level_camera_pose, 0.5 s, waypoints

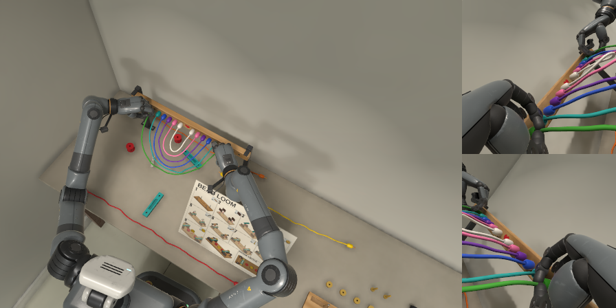R 26 1200 619, -20 79 58, -17 -62 77, 0, tips 18 38 107, 24 50 109, 6 45 63, -14 43 57. L -243 1196 771, 58 79 18, -79 61 -12, 0, tips 17 -36 108, 24 -50 109, 6 -45 63, -14 -43 57. Base. Camera 1465, 6 89 45, 100 -7 0
R506800405480579558483438577000t500500500i500500500m500500500r500500500 L439799443558579518421561488000t500500500i500500500m500500500r500500500 B500500500

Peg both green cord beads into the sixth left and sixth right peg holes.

R507800406482577561484436575000t502514493i499487491 L440800444558579518421561488000t502484492i499512491r500501500
